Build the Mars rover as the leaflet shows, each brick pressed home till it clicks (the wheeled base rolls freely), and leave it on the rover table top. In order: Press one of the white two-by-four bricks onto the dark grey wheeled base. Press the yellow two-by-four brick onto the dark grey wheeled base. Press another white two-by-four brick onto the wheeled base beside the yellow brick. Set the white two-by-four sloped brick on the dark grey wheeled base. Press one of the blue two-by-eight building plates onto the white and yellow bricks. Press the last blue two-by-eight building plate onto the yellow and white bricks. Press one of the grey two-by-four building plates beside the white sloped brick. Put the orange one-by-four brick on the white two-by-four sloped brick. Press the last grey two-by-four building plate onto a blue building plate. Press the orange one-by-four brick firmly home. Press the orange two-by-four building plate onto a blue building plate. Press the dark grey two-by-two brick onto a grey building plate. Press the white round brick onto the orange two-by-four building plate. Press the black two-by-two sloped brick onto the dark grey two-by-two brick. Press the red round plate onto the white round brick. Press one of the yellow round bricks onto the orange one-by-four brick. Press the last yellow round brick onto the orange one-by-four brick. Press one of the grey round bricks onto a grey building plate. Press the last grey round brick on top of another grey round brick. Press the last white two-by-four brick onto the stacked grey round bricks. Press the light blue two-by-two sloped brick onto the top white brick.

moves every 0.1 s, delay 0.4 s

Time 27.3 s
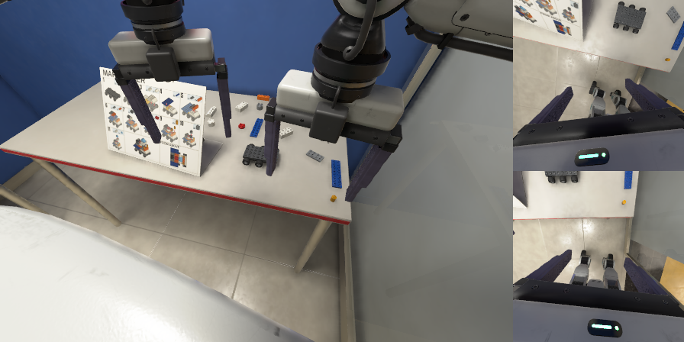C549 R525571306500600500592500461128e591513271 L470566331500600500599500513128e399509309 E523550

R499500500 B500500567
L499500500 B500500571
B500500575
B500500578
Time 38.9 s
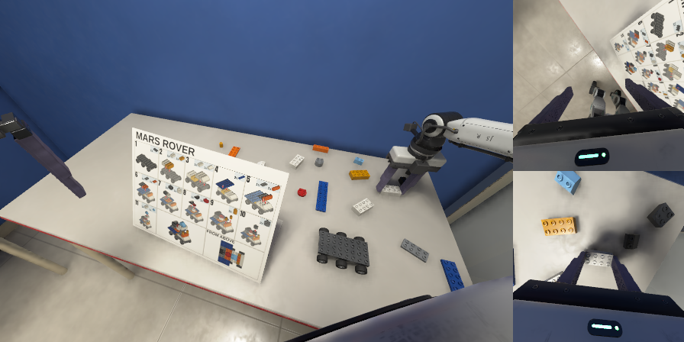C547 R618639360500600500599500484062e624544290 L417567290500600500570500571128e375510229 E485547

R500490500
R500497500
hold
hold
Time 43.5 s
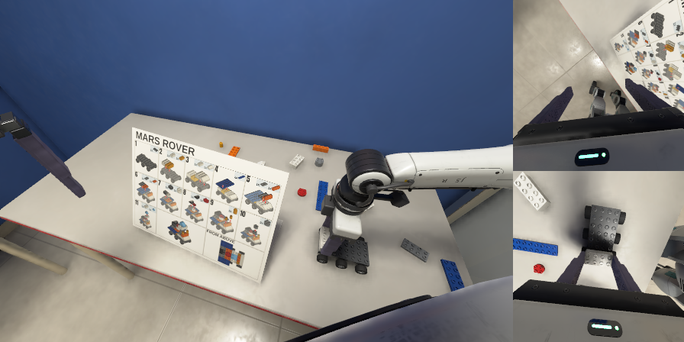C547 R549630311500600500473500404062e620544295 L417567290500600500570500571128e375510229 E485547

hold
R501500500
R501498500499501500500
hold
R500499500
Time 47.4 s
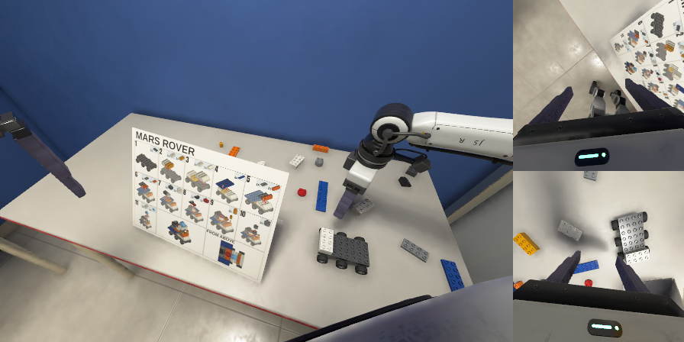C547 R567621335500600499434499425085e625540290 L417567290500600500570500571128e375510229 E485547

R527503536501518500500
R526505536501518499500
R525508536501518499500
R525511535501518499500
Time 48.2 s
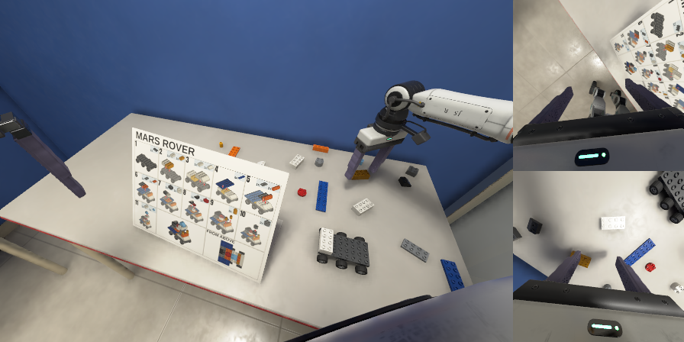C547 R590624367499600499404499471085e618542298 L417567290500600500570500571128e375510229 E485547

R503504505
hold
hold
hold
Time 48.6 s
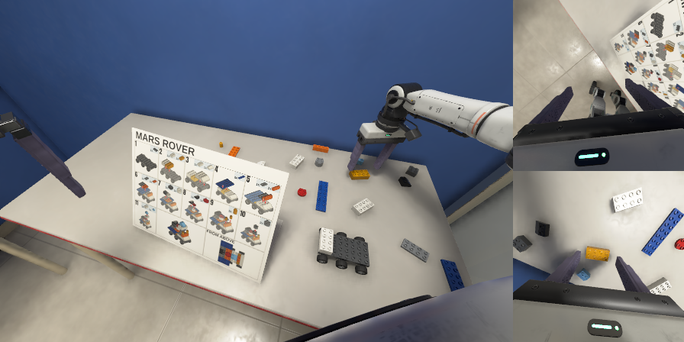C547 R598630378499600499400499493085e609546305 L417567290500600500570500571128e375510229 E485547

R500507499
R499513497
R499515498
R500514499
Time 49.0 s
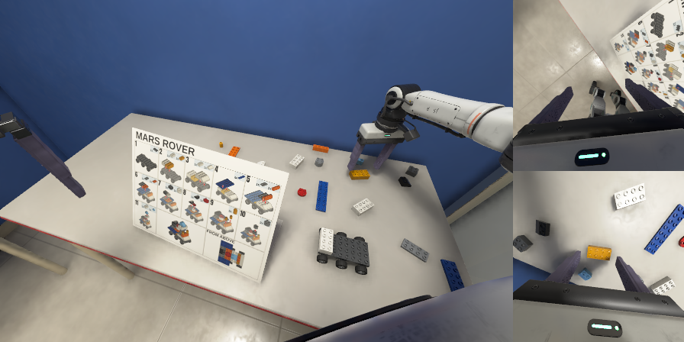C547 R598631379500600500400500494085e607546306 L417567290500600500570500571128e375510229 E485547

R500512500
R500511500
R500507500
hold
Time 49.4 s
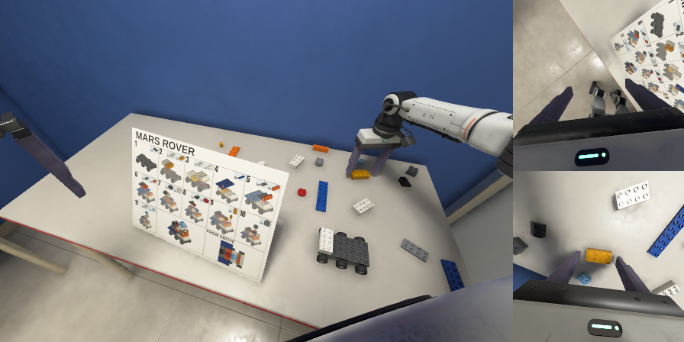C547 R598636378500600500400500493085e607548306 L417567290500600500570500571128e375510229 E485547

hold
R500500500500501500460
R500500500500501500460
R500500500500500500460
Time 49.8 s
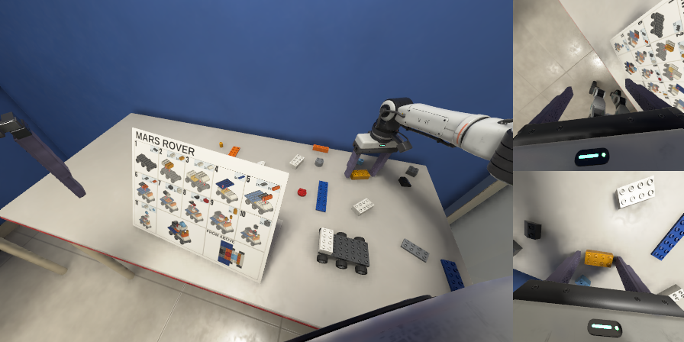C547 R598640378500600500400500493085e606550307 L417567290500600500570500571128e375510229 E485547

hold
R500500500
R500500500500500500460
R500499500500500500490
R500493500500500500490
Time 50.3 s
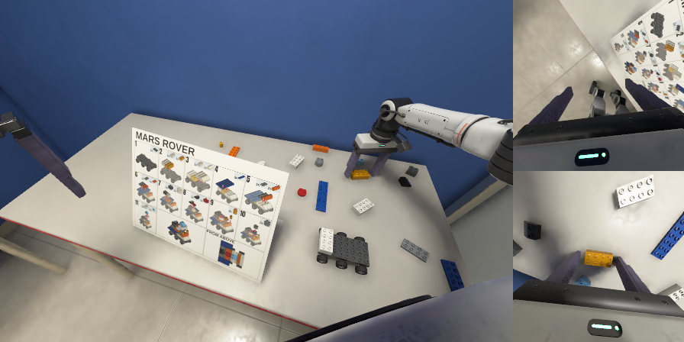C547 R598640378500600500400500494084e606550307 L417567290500600500570500571128e375510229 E485547

R500486500500500500490
R500482500
R500484500
R500490500
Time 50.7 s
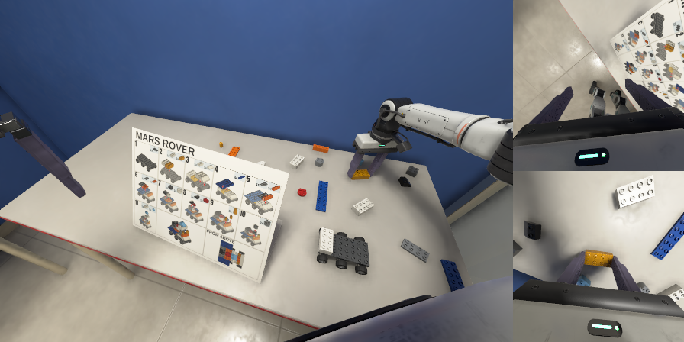C547 R598640378500600500400500494062e606550307 L417567290500600500570500571128e375510229 E485547

hold
hold
hold
hold
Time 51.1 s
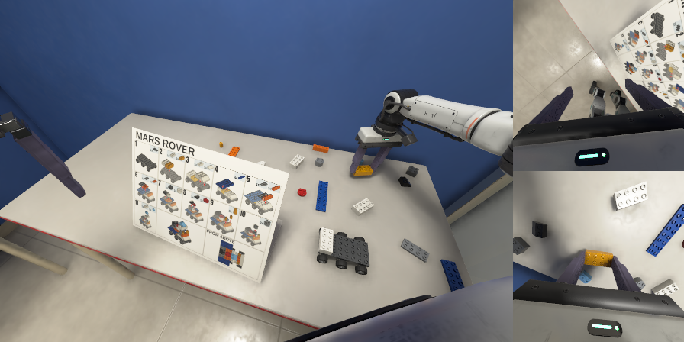C547 R598633378500600500400500494062e608547306 L417567290500600500570500571128e375510229 E485547

hold
R493494489500494500500
R486488478500487500500
R482485469500484501500
R480487465499482501500
R478490463499481501500
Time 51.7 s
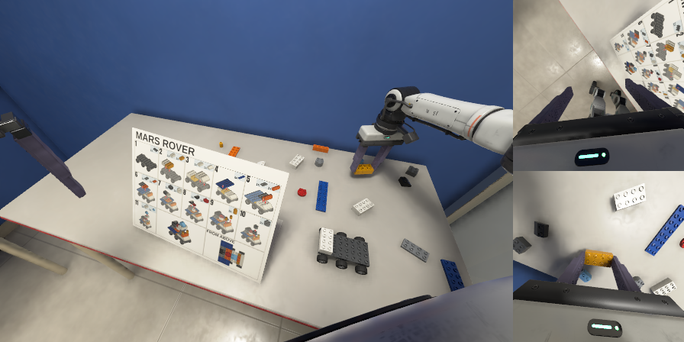C547 R598632378500600500400500494062e608547306 L417567290500600500570500571128e375510229 E485547

R478493462499481500500e516491483
R477494462499481500500
R477496462499481501500
R477499462499481501500
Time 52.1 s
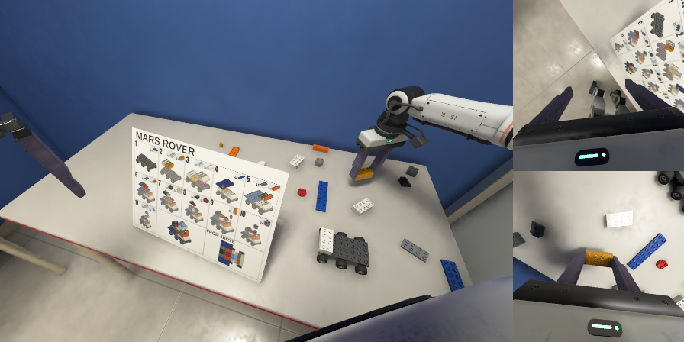C547 R591627366500600501404500472062e618543297 L417567290500600500570500571128e375510229 E485547

R477500462499481500500
R478500462499481500500
R478500462499481500500
R477500462499481501500
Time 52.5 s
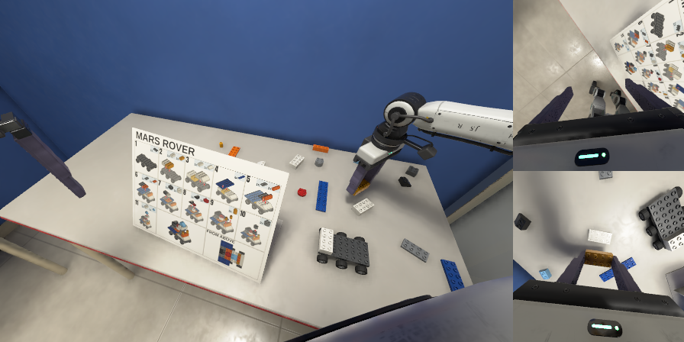C547 R581624350500600501416501446062e625540290 L417567290500600500570500571128e375510229 E485547

R477500462499481501500
R477500462499481500500
R478500463499482500500
R480500466499483500500
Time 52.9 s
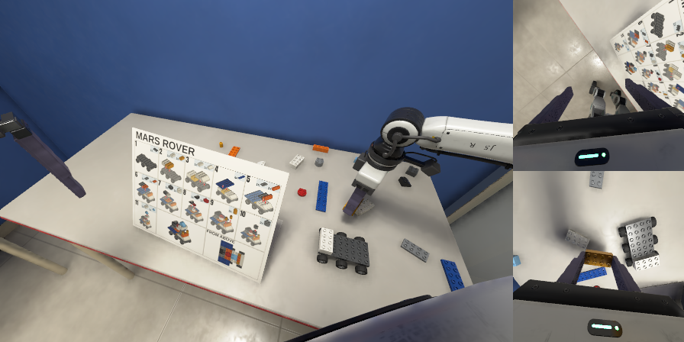C547 R572624333500600501435501424062e628540285 L417567290500600500570500571128e375510229 E485547

R483500472500486500500
R490500483500492500500
hold
hold
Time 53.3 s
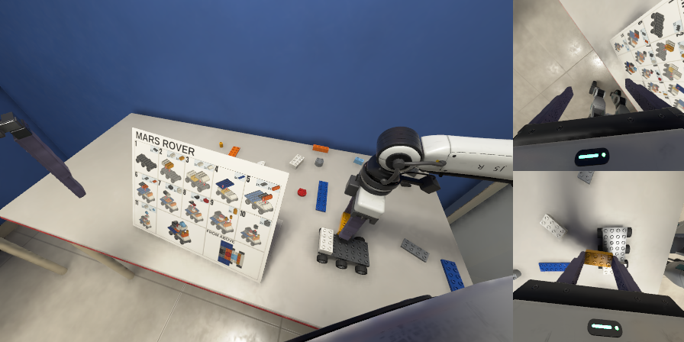C547 R562624317500600500459500409062e628541285 L417567290500600500570500571128e375510229 E485547

hold
hold
R500504500
R501508500500499500500
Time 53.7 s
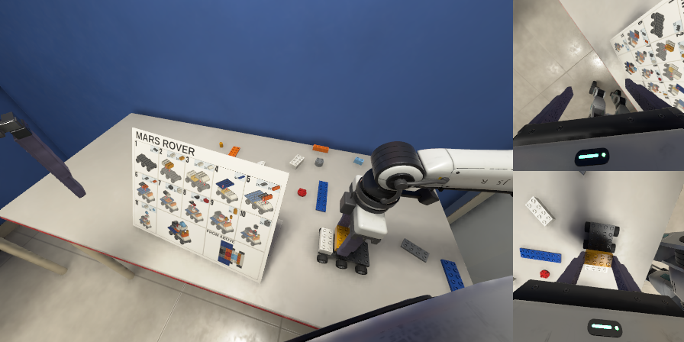C547 R557624309500600500472500404062e627541286 L417567290500600500570500571128e375510229 E485547

R501509500
R500508500
R499509500
R499511501
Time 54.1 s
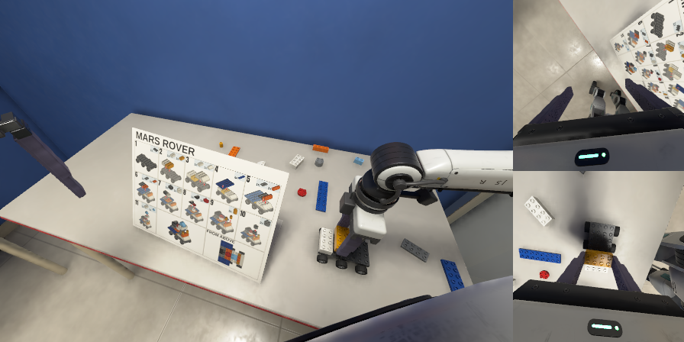C547 R557625309500600500472500404062e627542286 L417567290500600500570500571128e375510229 E485547

R499509501
R500505500
R500502500
hold
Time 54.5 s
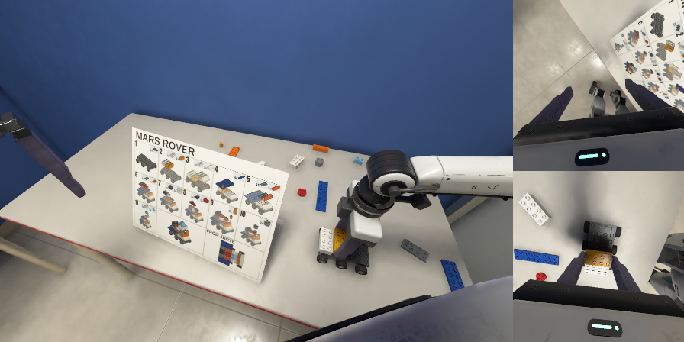C547 R557629309500600500473500404062e627543287 L417567290500600500570500571128e375510229 E485547

hold
hold
hold
R500500500
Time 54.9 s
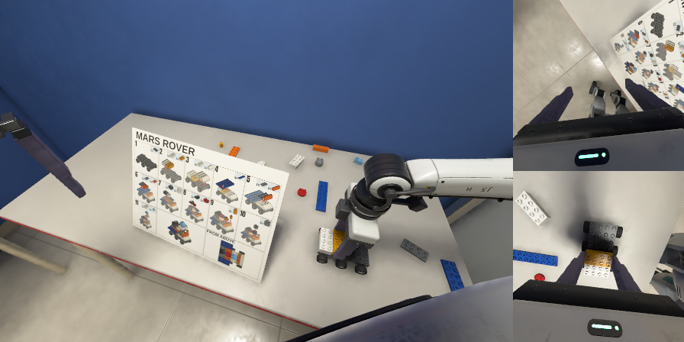C547 R557631309500600500473500404062e626544287 L417567290500600500570500571128e375510229 E485547

R500498500500501500500
hold
R500499500
R500501500e500497501
R500504500e499498502
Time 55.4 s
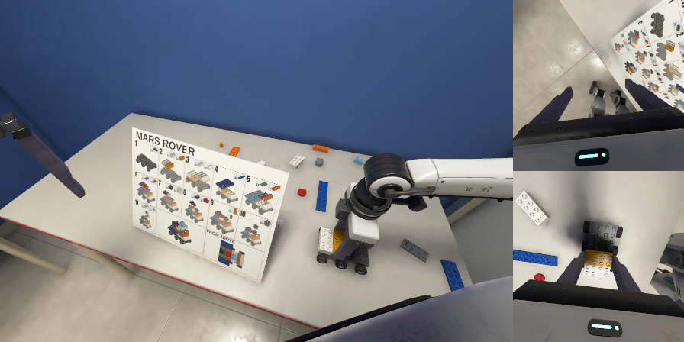C547 R557631309500600500473500404062e626544287 L417567290500600500570500571128e375510229 E485547

R500507500e500501501
R501510500e500501501
R502514499e498503502
R501516500
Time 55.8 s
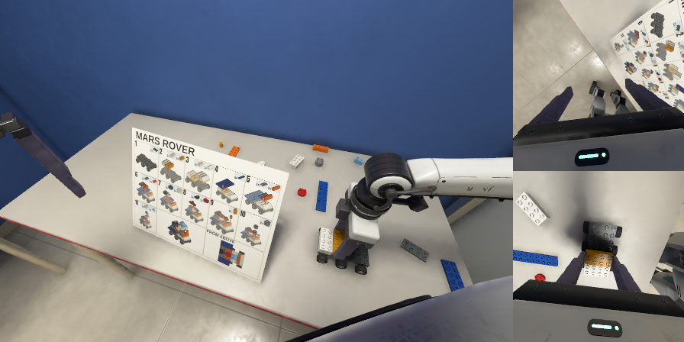C547 R557630309500600500472500404062e626543287 L417567290500600500570500571128e375510229 E485547

R502514499499500500490
R503512499499500500490
R503506499499500500490
R503501499
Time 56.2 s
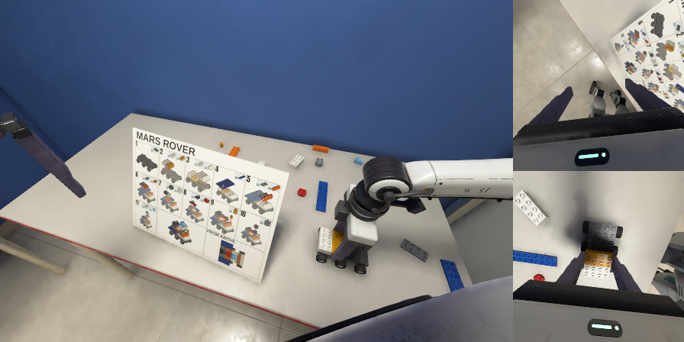C547 R557632309500600501472500404063e626543288 L417567290500600500570500571128e375510230 E485547

R502500499
R500500500
hold
hold
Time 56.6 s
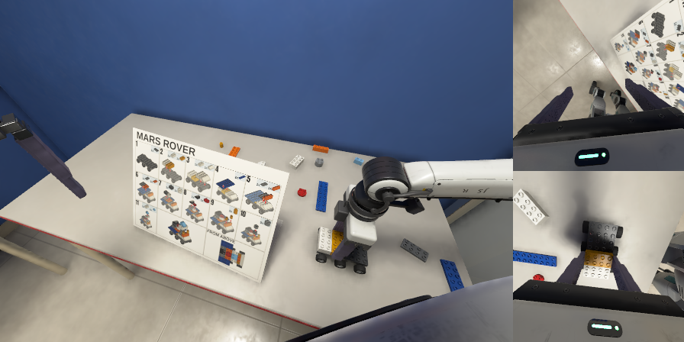C547 R557632309500600500472500404063e626543288 L417567290500600500570500571128e375510229 E485547

hold
R500500500500500499513
hold
R500500500500500500500
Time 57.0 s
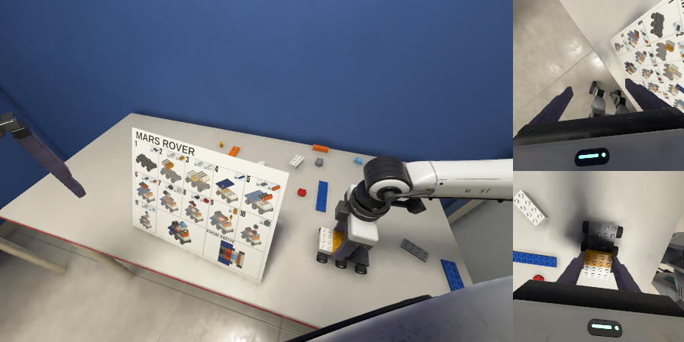C547 R557632309500600500472500404062e626543288 L417567290500600500570500571128e375510229 E485547

hold
hold
hold
R500493500
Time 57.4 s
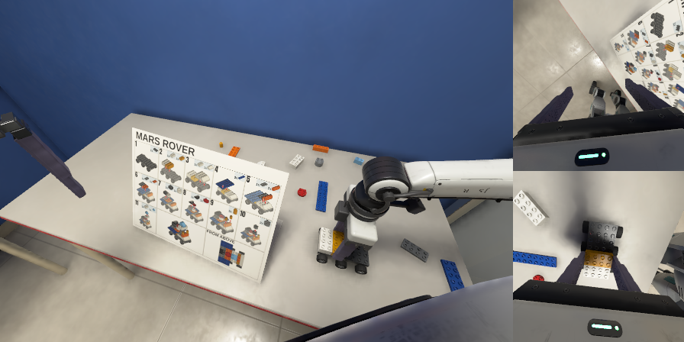C547 R557632309500600500472500404062e626543288 L417567290500600500570500571128e375510229 E485547

R500481500500501500500
R506476506500505500510
R516479516500512500500
R523486524500516500500
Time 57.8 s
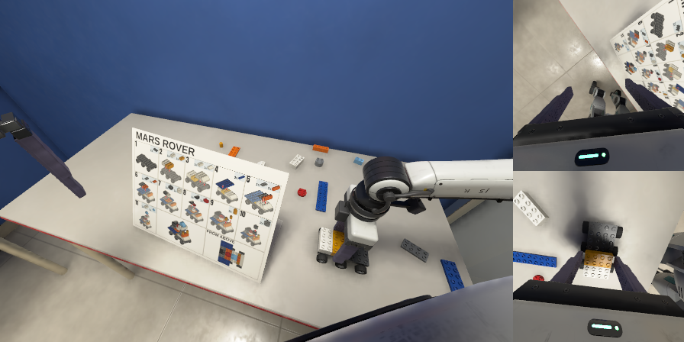C547 R557632309500600500472500404075e626543288 L417567290500600500570500571128e375510229 E485547

R526492528500517500500
R527497529500518500500
R528499529500518499500
R528501529500518499500
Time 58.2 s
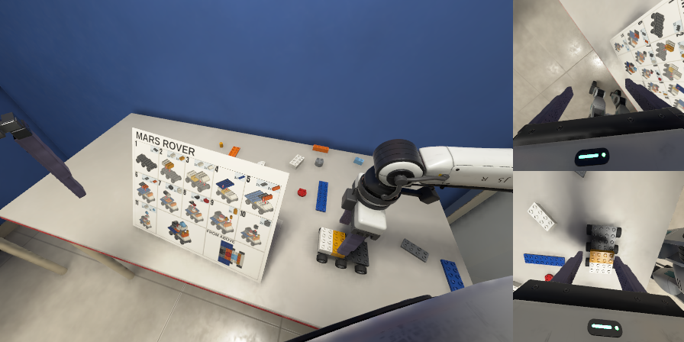C547 R560624312500600500464500407078e628541284 L417567290500600500570500571128e375510229 E485547

R527504529500517500500
R527508528500517500500
R526513528501517499500
R522516525501516499500
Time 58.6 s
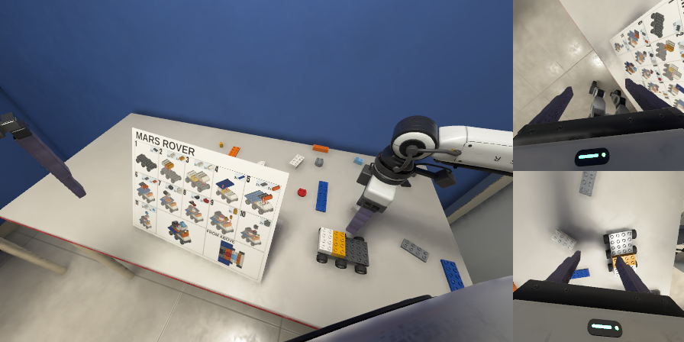C547 R572621324500600500440500420085e631539280 L417567290500600500570500571128e375510229 E485547

R518519519500515500500
R512516513501511500500
R506508506
hold
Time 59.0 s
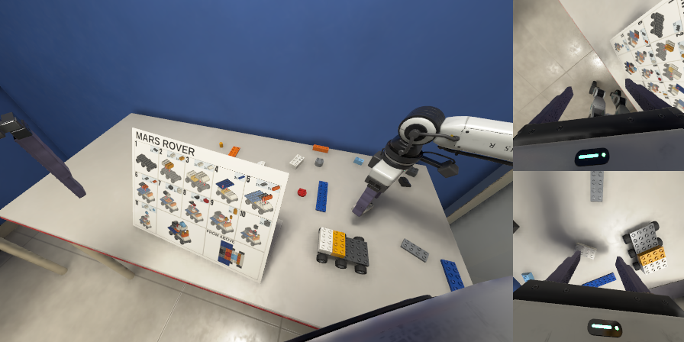C547 R583625337500600500421499438085e630540281 L417567290500600500570500571128e375510229 E485547

hold
R500500500500500500500
R500500500
hold
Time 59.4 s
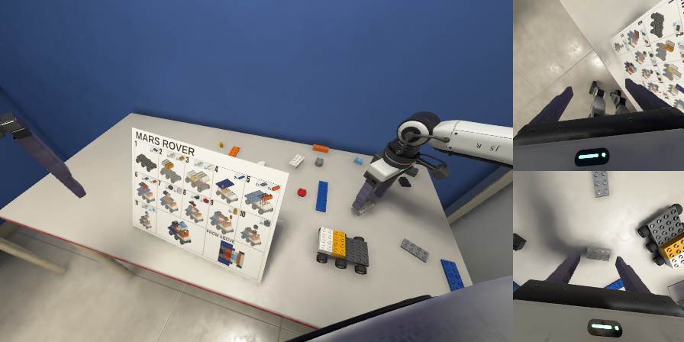C547 R589631343500600500413500451085e629541283 L417567290500600500570500571128e374510229 E485547

hold
hold
R500507500
R499514500500501500500
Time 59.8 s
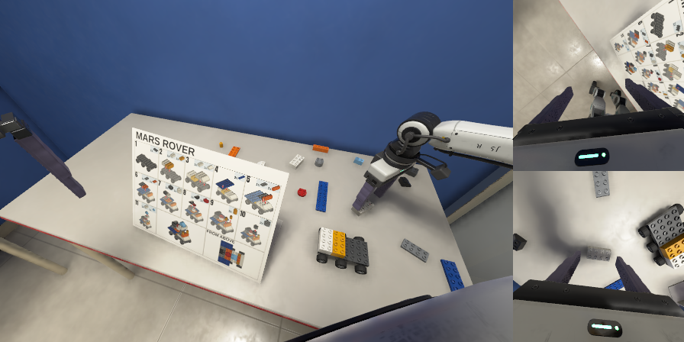C547 R589631343500600500413500451085e629541283 L417567290500600500570500571128e375510229 E485547

R499515500
R500513500
R500512500e498499504
R500512500
R500506501
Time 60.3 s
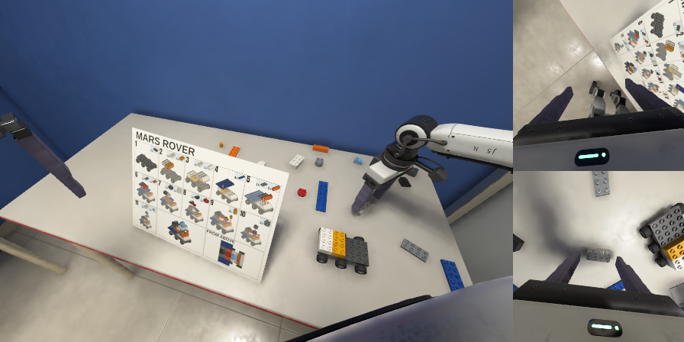C547 R589634343500600500412500452085e629542284 L417567290500600500570500571128e375510229 E485547

hold
hold
R500500500500500500460
R500501500500500500460
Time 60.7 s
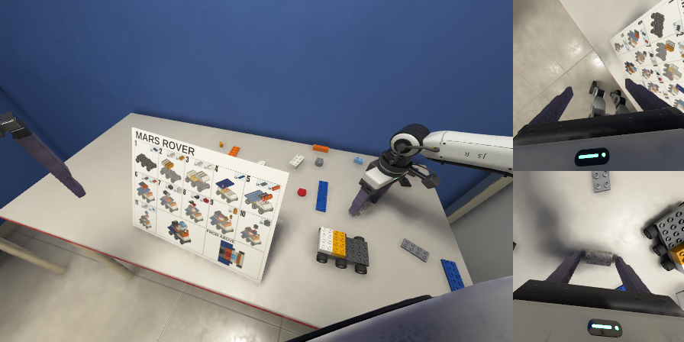C547 R589639343500600500412500452085e627542285 L417567290500600500570500571128e375510229 E485547

R500501500500500500460
R500500500
R500499500500500500460
R500500500500500500490
R500499500500500500490
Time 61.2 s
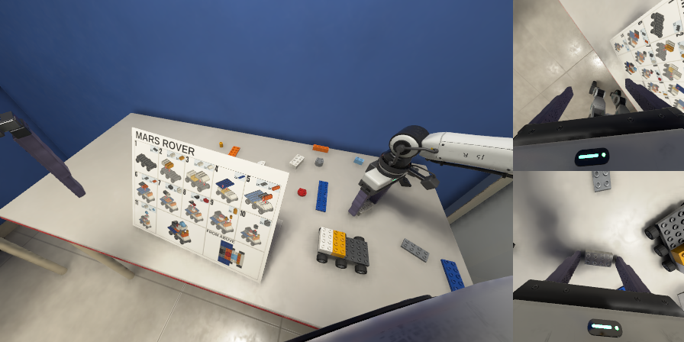C547 R589639343500600500412500452085e627542285 L417567290500600500570500571128e375510229 E485547

R500493500500500500490
R500486500
R500483500
R500483500
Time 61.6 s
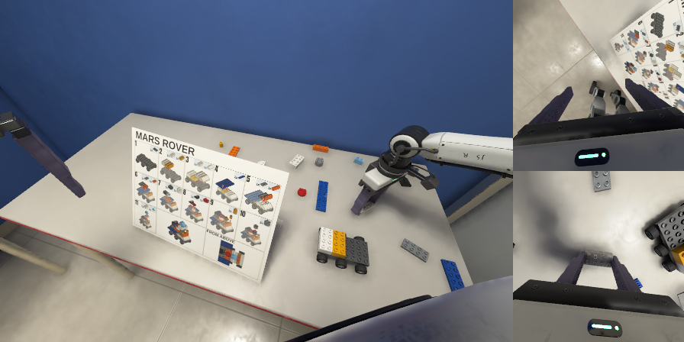C547 R589639343500600500412500452062e627542286 L417567290500600500570500571128e375510229 E485547

R500490500
hold
R500500500
hold
